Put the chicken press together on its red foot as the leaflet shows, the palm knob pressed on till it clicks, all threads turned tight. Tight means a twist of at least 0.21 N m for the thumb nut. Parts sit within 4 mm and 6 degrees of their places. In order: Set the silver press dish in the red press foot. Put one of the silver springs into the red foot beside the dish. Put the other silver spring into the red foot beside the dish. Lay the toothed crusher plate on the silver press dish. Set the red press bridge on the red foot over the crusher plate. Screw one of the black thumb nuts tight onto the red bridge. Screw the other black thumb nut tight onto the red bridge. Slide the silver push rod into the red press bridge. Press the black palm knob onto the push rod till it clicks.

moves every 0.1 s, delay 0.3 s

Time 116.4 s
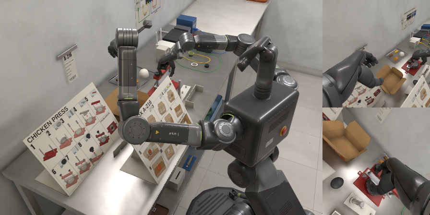C541 R509719571500600500402500521023t515517624i516569624m506543574r490540566l478539560e610681579 L469652502517591537565517426051t515486624i521421626m504421625r488420622l472419609e480673416

R489499511i499505501
R494498515i499505500
R495498515i498505500
R492499512i498503500
R491500506
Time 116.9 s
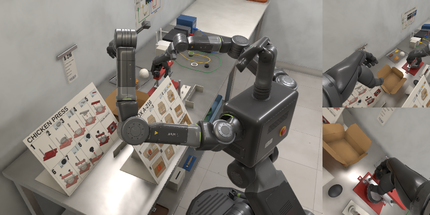C541 R501720570500600499402500520026t515518624i517574625m506544574r490540566l478539560e603681576 L468652502518591537565517426051t515486624i521421626m504421625r488420622l472419609e480673416

Ri499499500
Ri500498500
hold
R502498500
hold
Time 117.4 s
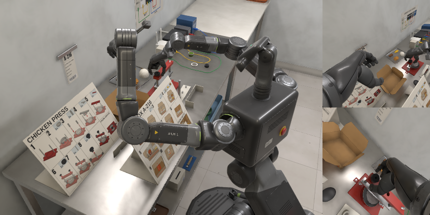C541 R498720574500600499402500520028t515518624i514578625m506544574r490540566l478539560e599682574 L468652503518591537565517426051t515486624i521421626m504421625r488420622l472419609e480673417

hold
R501499501
R501498501
hold
hold
hold
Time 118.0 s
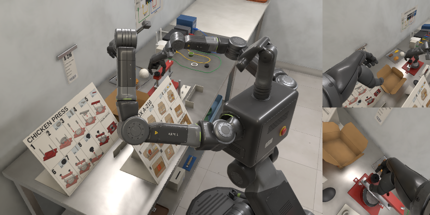C541 R498720574500600499402500520028t515518624i515577625m506544574r490540566l478539560e599682574 L468652503518591537565517426051t515486624i521421626m504421625r488420622l472419609e480673416

Rt500502500i500497500
Rt500504500i500494500
Rt500504500
Rt500504500i500494500
Rt500503500i500494500
Rt500503500i500494500
Rt500503500i500494500
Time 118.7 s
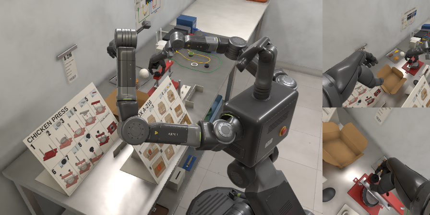C541 R497719574500600499402500520021t515521624i515572626m506544574r490540566l478539560e599682574 L468652502518591537565517426051t515486624i521421626m504421625r488420622l472419609e480673416

Rt500503500i500496500
Rt500501500i500499499
Rt501512498i502486496m500500499r500500499l501500499
Rt502524493i504474490m500500497r500500497l501500497
Rt503534487i506465484
R502499500500503500500m500500497r500500497
R502499500500514500500t503534487i507466484m500500497r500500497l501500498
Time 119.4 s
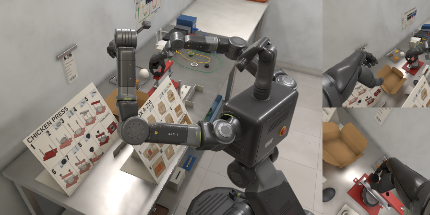C541 R497719574500600499402500520014t515525624i515565625m506544574r490540565l479539559e599682574 L468652502518591537565517426051t515486624i521421626m504421625r488420622l472419609e480673416

R502499500500527500500m500500497l501501498
R502499500500536500500m500500497r500500497l500501498
R502499500500538500500m500500497r500501497l500500498e487481486
R502499500500538500500
R502499500500538500500m500500497r500501498l500501498
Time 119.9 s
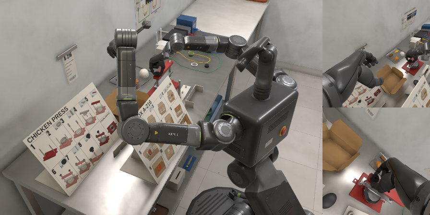C541 R497720574500600499409500541013t514526624i515564625m506544569r490540561l479540555e599680573 L468652502518591537565517426051t515486624i521421626m504421625r488420622l472419609e480673416

R502499500500539500500
R502499499500539499500
R501498499501538499500t506533486m500501498r499501499l500501498e468503470
R502498499501538500500
R502499499500538500500e468512466
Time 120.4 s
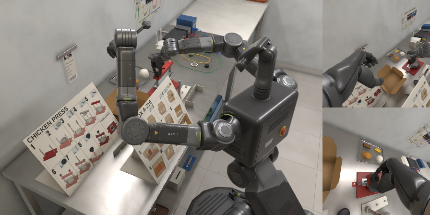C541 R497720575499600499450501587013t514526624i515564625m507544565r490541557l478541552e591673566 L468652502518591537565517426051t515486624i521421626m504421625r488420622l472419609e480673416

R502498499500536500500r500501499
R501498499500525500500
hold
hold
hold
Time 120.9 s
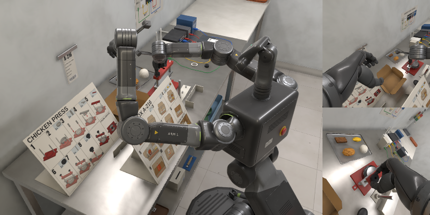C541 R498720575500600499508501600013t515527624i515564625m507545563r490542556l478542551e577676551 L468652503518591537565517426051t515486624i521421626m504421625r488420622l472419609e480672416

Rt504525492i505473490
Rt501509498i501491498
Rt500499500i500501500
R501499499499497500500t500499500
R501499499499482500500t500498500i500501500
R502499500500465500500t500498500i500501500
